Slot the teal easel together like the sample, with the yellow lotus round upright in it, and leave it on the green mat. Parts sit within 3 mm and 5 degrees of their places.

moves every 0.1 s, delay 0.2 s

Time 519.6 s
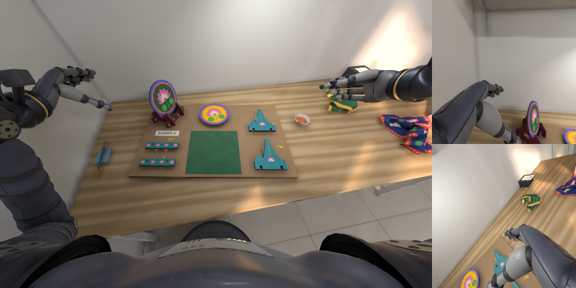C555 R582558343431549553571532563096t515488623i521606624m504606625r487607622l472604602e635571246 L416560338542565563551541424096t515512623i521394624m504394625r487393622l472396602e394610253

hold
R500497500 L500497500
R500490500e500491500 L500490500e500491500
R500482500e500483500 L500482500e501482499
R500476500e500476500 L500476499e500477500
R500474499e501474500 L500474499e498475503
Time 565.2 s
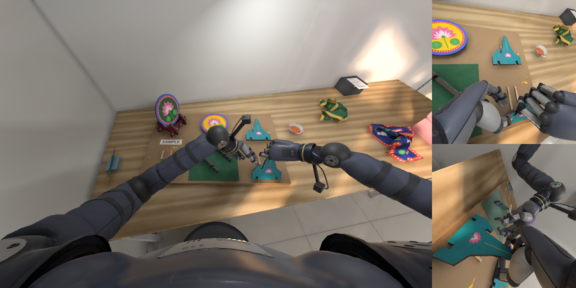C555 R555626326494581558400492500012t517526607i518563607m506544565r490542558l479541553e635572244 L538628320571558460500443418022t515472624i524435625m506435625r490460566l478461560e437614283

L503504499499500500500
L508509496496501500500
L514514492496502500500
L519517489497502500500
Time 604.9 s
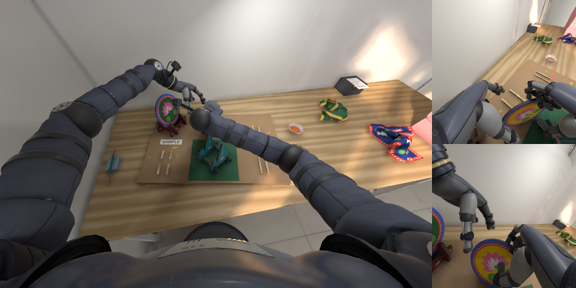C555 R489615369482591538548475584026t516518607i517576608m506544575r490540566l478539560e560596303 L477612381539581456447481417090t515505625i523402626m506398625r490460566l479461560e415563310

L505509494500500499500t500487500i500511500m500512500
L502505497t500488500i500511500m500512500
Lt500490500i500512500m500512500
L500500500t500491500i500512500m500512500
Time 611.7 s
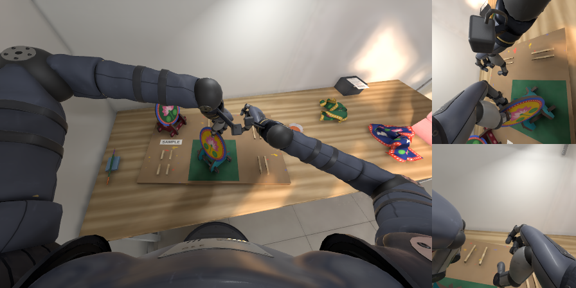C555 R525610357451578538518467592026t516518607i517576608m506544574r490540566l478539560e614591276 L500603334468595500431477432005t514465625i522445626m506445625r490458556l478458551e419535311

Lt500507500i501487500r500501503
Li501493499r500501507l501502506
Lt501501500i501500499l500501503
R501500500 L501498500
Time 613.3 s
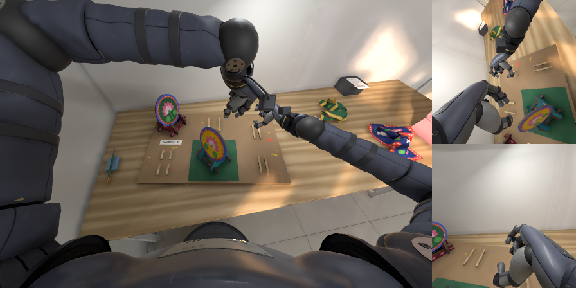C555 R539604358435570529515475596026t516518607i517576608m506544574r490540566l478539560e627578267 L512576332463592511422475442025t515473624i524433626m506434625r490459566l479461559e431519310

hold
hold
hold
hold
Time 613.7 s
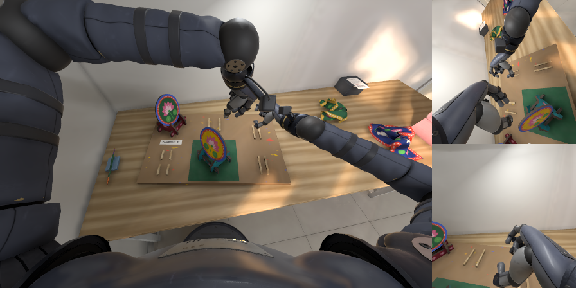C555 R539604358435570529516475596026t516518607i517576608m506544574r490540566l478539560e627578267 L512576332463592512422476442025t515473624i524433626m506434625r490459566l479461559e431519310

hold
hold
L500500500
hold
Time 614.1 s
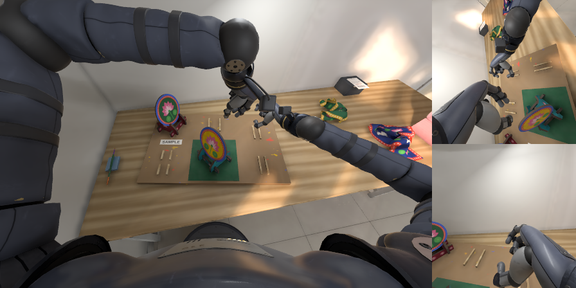C555 R539604358435570529516475596026t516518607i517576608m506544574r490540566l478539560e627578267 L512576332463592511422476442025t515473624i524433626m506434625r490459566l479461559e431519310

hold
hold
hold
hold
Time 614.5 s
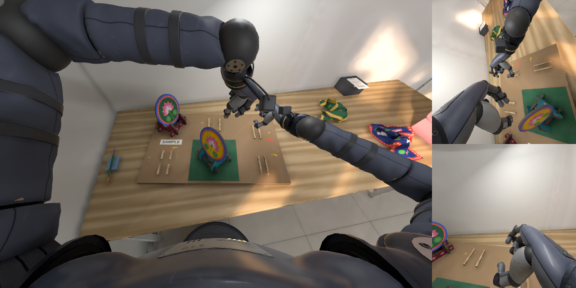C555 R539604358435570529516475596026t516518607i517576608m506544574r490540566l478539560e627578267 L512576332463592511422476442025t515473624i524433626m506434625r490459566l479461559e431519310

done
